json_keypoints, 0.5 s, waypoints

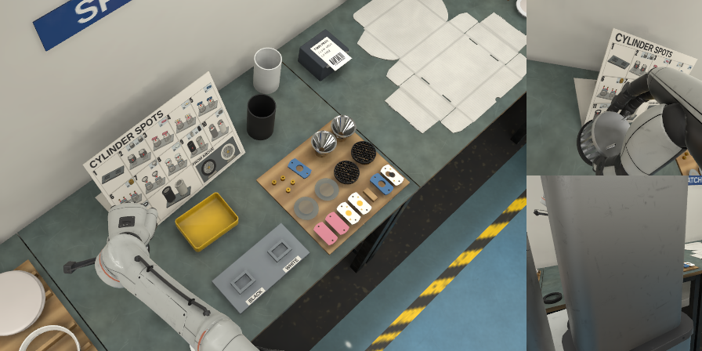R 681 -68 207, 1 1 -100, 74 -67 0, 68, tips 21 21 177, 34 110 178, 9 111 178, -14 60 80, -31 59 72. Base. Camera 156 124 1566, 27 -36 -89, -75 -66 4
{"arm": {"points": [679.5, -69.3, 326.8, 648.0, -38.1, 206.9, 713.5, -97.1, 206.7], "thumb": [21.3, 21.3, 176.9], "index": [33.7, 110.5, 178.2], "middle": [8.7, 111.0, 178.0], "ring": [-13.9, 60.2, 79.6], "little": [-31.1, 59.5, 72.1]}, "base": [0.0, 0.0, 0.000]}

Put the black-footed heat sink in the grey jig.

{"arm": {"points": [515.0, -167.4, 356.0, 502.8, -130.4, 236.7, 526.1, -200.3, 235.4], "thumb": [23.8, 52.8, 170.8], "index": [31.8, 93.9, 175.9], "middle": [8.6, 93.4, 173.6], "ring": [-14.1, 59.8, 79.7], "little": [-30.6, 59.4, 72.0]}}
